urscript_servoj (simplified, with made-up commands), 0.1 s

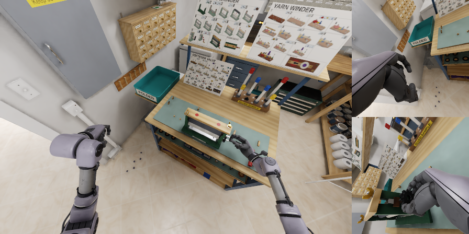R joints 3 35 78 110 -31 28, 560 -375 134, 53 85 0, 78 -48 -40, 35, tips 15 20 124, 22 69 125, 5 69 125, -12 43 56, -28 41 50. L joints 13 21 126 13 -99 17, 487 357 290, 4 3 -100, -99 -14 -4, 17, tips 16 -24 108, 23 -69 110, 5 -44 74, -11 -40 66, -27 -38 60. Torso joints 649. Base. Head 0 55. Camera 232 0 852, 57 0 -82, 0 -100 0
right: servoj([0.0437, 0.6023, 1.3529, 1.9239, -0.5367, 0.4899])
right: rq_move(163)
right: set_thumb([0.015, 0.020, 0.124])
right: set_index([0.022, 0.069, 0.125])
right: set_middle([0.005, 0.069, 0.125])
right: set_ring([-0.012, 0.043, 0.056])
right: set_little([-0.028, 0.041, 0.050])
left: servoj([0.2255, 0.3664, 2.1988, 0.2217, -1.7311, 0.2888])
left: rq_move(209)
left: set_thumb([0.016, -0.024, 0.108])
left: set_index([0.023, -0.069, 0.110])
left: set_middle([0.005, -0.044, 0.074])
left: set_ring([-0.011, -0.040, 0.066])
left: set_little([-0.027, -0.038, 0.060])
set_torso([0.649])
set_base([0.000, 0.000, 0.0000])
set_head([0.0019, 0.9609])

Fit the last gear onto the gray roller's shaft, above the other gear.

right: servoj([0.0470, 0.5904, 1.3592, 1.8978, -0.5294, 0.5081])
right: rq_move(203)
right: set_thumb([0.017, 0.039, 0.120])
right: set_index([0.022, 0.060, 0.123])
right: set_middle([0.005, 0.060, 0.122])
right: set_little([-0.028, 0.040, 0.051])
left: rq_move(208)
left: set_index([0.023, -0.070, 0.110])
left: set_ring([-0.012, -0.040, 0.065])
